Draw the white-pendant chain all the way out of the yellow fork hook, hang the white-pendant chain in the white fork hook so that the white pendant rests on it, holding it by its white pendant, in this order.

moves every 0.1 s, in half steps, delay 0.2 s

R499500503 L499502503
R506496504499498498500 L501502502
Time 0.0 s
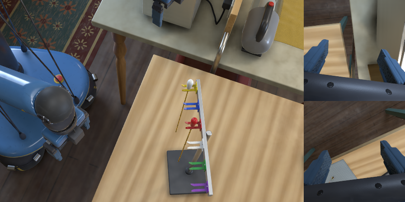C566 R463741327500600500560500580094e395703367 L526741428500600500560500580094e456707460

R513488506499496496490
R525472510497490491500
R540456515495486485481
R556444520492482479500
R568436522494478477479
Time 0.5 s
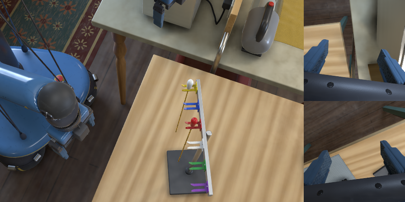C566 R468737328505600499556498583093e397703367 L527741428500600500560500580094e456707460

R573432525493474475500
R575432526491474476491
R575432526491476476500
R574430526493476475490
R571428525493476475500
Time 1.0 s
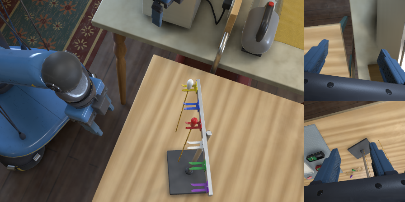C566 R487718334528596495535495594055e404699368 L526741428500600500560500580094e456707460

R571428525492476473490
R571430525492476473500
R571430525493476475493
R566434525494476477500
R558440524492480479500
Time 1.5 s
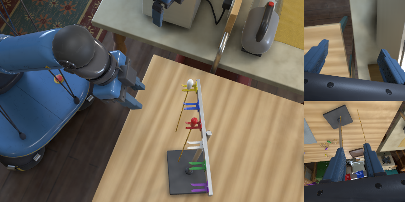C566 R507698340551586498511496599029e413693367 L526741428500600500560500580094e456707460

R543454518494484483500
R528470513498490488500
R514484508500496494500
R504494505499498498497
R499500504
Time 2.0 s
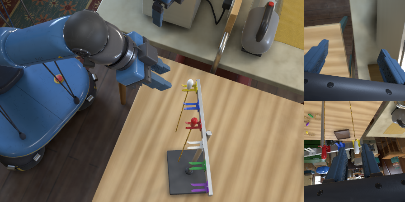C566 R520685345564577503495500600028e420686366 L527741428500600500560500580094e456707460

hold
hold
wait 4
R498500505
R498500507
hold
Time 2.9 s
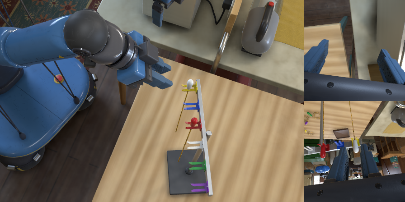C566 R520685345564577503495500600025e420686366 L526741428500600500560500580094e456707460

hold
R499502504
R505504502
R514508503
R527514503
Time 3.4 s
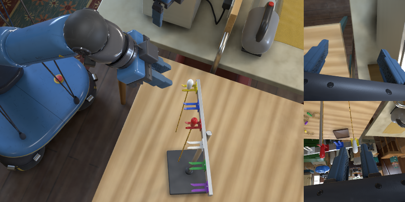C566 R520686345564577503495500600025e420686367 L526741428500600500560500580094e456707460

R536520504
R538520505
R536520504499502498497
R533518503499502498496
R529518504
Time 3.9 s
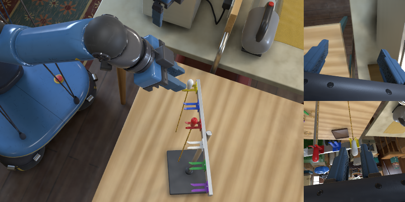C566 R529690345564577504495500600025e423683367 L526741428500600500560500580094e456707460

R521512505
R514508503
R506504504
hold
R499500504498500501497
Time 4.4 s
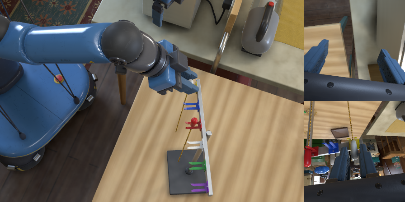C566 R535694345564577503496500600021e427680367 L526741428500600500560500580094e456707460

hold
hold
R499500503499500498497
hold
R499500503500500500497
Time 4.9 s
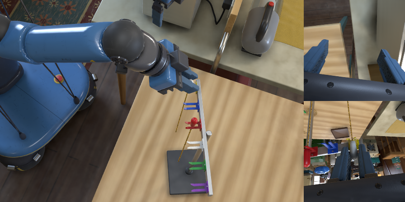C566 R535694346564577503495500600015e427679367 L526741428500600500560500580094e456707460

hold
hold
hold
hold
R497496503500500500497
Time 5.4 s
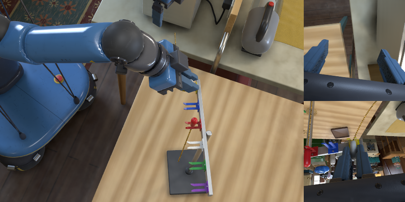C566 R535694345564577503495500600013e427680367 L526741428500600500560500580094e456707460

R495490504
R491488503
R486490503
R482494502
R480498503
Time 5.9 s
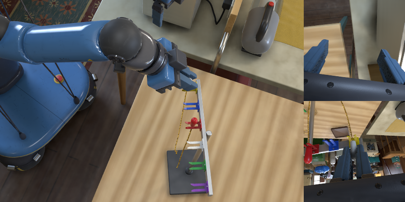C566 R534692345564577503496500600012e426680367 L526741428500600500560500580094e456707460

R481502501
R483500494
R483500476
R483502459
R485500448
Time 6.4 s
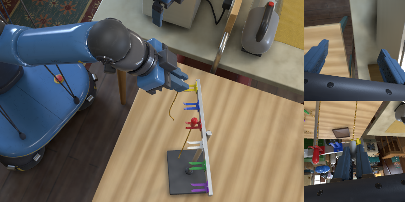C566 R529691344564576503495500600012e424683367 L526741428500600500560500580094e456707460

R489500440
R496500437
R501500438
R501498440
R501498440
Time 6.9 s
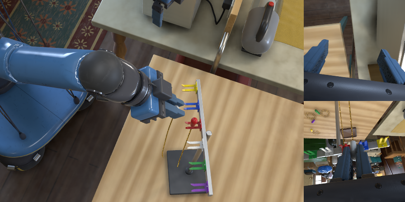C566 R527691327564577503495500600012e423680359 L526741428500600500560500580094e456707460

R502500448
R500500460
R500498477
R499498492
hold
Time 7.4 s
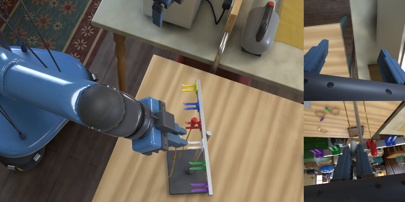C566 R528691312564577503495500600012e424674350 L526741428500600500560500580094e456707460

hold
hold
hold
hold
hold
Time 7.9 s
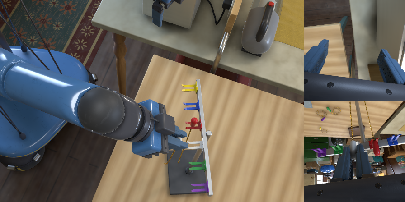C566 R528691311564577503495500600012e424673350 L526741428500600500560500580094e456707460

hold
hold
hold
hold
hold
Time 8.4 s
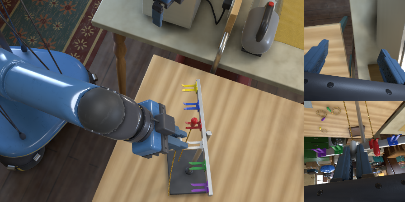C566 R528691311564577503495500600012e424673350 L526741428500600500560500580094e456707460

hold
hold
hold
hold
hold
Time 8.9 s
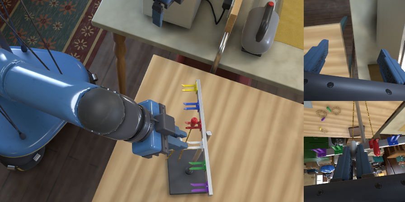C566 R528691311564577503495500600012e424673350 L526741428500600500560500580094e456707460

hold
hold
hold
hold
hold
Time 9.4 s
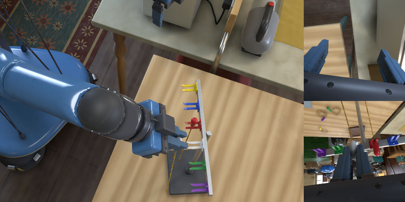C566 R528691311564577503495500600012e424673350 L526741428500600500560500580094e456707460

hold
hold
hold
hold
hold
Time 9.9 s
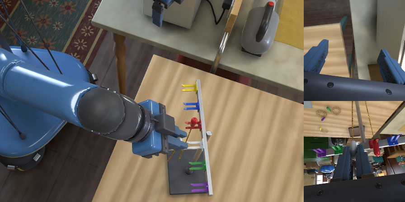C566 R528691311564577503495500600012e424673350 L526741428500600500560500580094e456707460

hold
hold
hold
hold
hold
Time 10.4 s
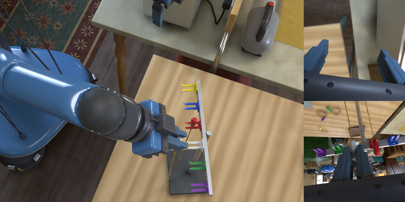C566 R528691311564577503495500600012e424673350 L526741428500600500560500580094e456707460

hold
hold
hold
R501500504
R506500504
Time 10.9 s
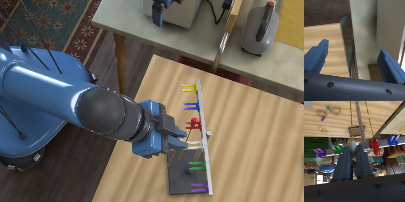C566 R528691311564577503495500600012e424673350 L526741428500600500560500580094e456707460

R513500506
R517498506
R517500505
R517500505
R517498505
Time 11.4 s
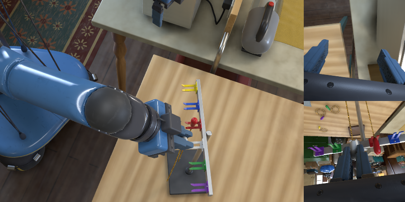C566 R531691312564577503495500600012e426670350 L526741428500600500560500580094e456707460

R515500505
R515502505
R515504505
R510508503
R503508503
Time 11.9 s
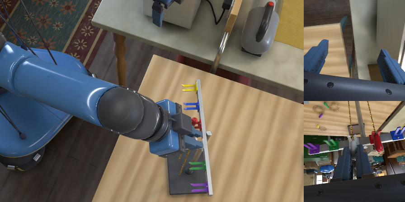C566 R536692312564577503495500600012e429665349 L526741428500600500560500580094e456707460

R499506504
R498504505
hold
hold
hold
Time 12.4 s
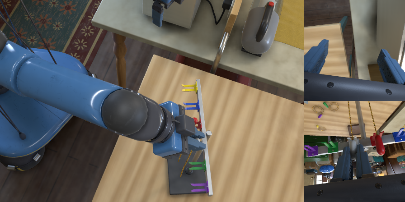C566 R537693312564577503495500600012e430664349 L526741428500600500560500580094e456707460

hold
hold
hold
hold
hold
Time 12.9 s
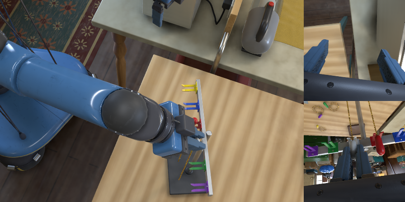C566 R537694312564577503495500600012e430664349 L526741428500600500560500580094e456707460

hold
hold
hold
hold
hold
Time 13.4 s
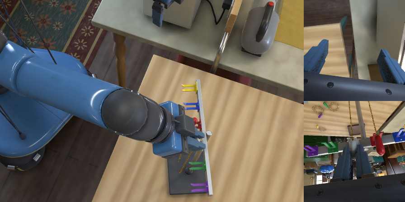C566 R537693312564577503495500600012e430664349 L526741428500600500560500580094e456707460

R498500505500500500521
hold
hold
hold
hold
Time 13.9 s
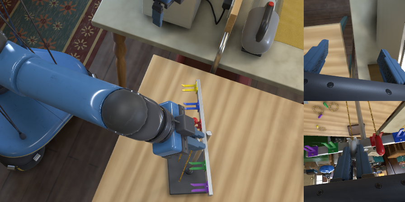C566 R537694312564577503495500600012e430664349 L526741428500600500560500580094e456707460

hold
R495496504
R487492505
R474486503
R458476502
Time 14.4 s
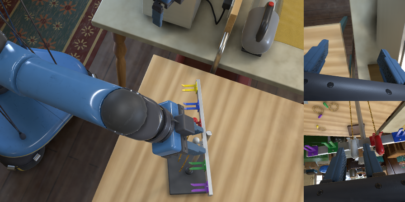C566 R536693312564577503495500600033e430665349 L526741428500600500560500580094e456707460

R445468501
R432460499
R430458500
R439464501
R456474503
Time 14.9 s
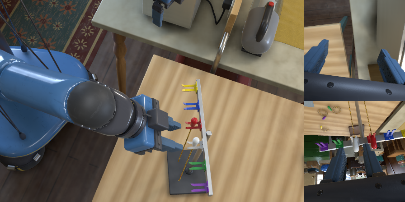C566 R522685311564576503496500600033e423674349 L526741428500600500560500580094e456707460

R472484504
R486492503
R494498502
hold
hold
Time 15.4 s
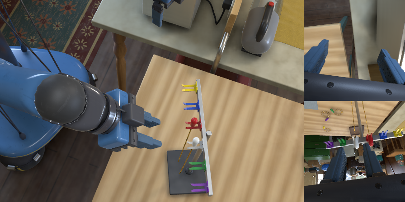C566 R513679311564577503496500600033e419678348 L526741428500600500560500580094e456707460

hold
hold
hold
hold
hold
